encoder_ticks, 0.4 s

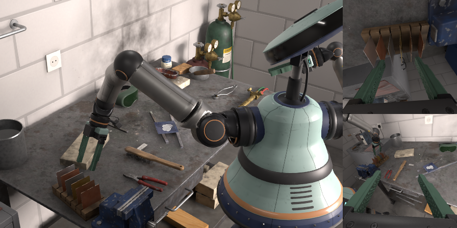R joints 48 38 -10 121 -77 83 5, 390 -91 398, 17 91 -38, 90 -30 -32, 80. L joints -27 133 -24 99 -69 57 -52, 272 593 146, -30 34 -89, -83 -56 7, 64. Torso joints 424. Camera -1057 577 1107, 85 -18 -50, -18 -98 3
2593,2481,1937,3420,1173,2989,2108,80,1742,3560,1776,3170,1267,2698,1457,64,424

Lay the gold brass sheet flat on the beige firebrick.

2593,2481,1936,3420,1173,2989,2108,80,1720,3544,1770,3174,1245,2671,1475,20,424
